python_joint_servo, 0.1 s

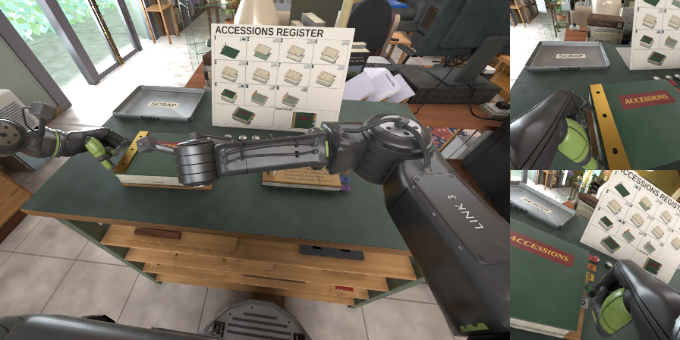R joints 89 -6 -92 98 40 -95 112, 444 161 39, 20 17 -96, 98 -12 18, 0, tips 21 44 80, 16 57 127, 6 44 75, -10 40 66, -20 34 61. L joints 102 95 -106 105 111 -43 23, 438 392 44, 4 -62 -78, -98 -17 8, 60, tips -3 3 122, 11 -100 125, 6 -44 70, -10 -41 62, -21 -40 57. Torso joints 328. Base. Head 7 49. Camera 99 13 434, 65 8 -75, 12 -99 0
right.servo_j([1.546, -0.104, -1.613, 1.713, 0.700, -1.666, 1.962])
right.gripper.move(0.000)
right.move_thumb(0.021, 0.044, 0.080)
right.move_index(0.016, 0.057, 0.127)
right.move_middle(0.006, 0.044, 0.075)
right.move_ring(-0.010, 0.040, 0.066)
right.move_little(-0.020, 0.034, 0.061)
left.servo_j([1.781, 1.658, -1.855, 1.836, 1.946, -0.753, 0.410])
left.gripper.move(0.060)
left.move_thumb(-0.003, 0.003, 0.122)
left.move_index(0.011, -0.100, 0.125)
left.move_middle(0.006, -0.044, 0.070)
left.move_ring(-0.010, -0.041, 0.062)
left.move_little(-0.021, -0.040, 0.057)
torso.move(0.328)
base.move(0.000, 0.000, 0.000)
head.move(0.120, 0.852)

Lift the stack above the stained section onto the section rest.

right.servo_j([1.546, -0.111, -1.610, 1.701, 0.699, -1.645, 1.951])
right.move_index(0.017, 0.048, 0.125)
right.move_middle(0.006, 0.043, 0.074)
left.servo_j([1.776, 1.656, -1.867, 1.826, 2.003, -0.731, 0.326])
left.move_thumb(0.015, 0.006, 0.125)
left.move_index(0.015, -0.096, 0.127)
left.move_little(-0.021, -0.040, 0.056)
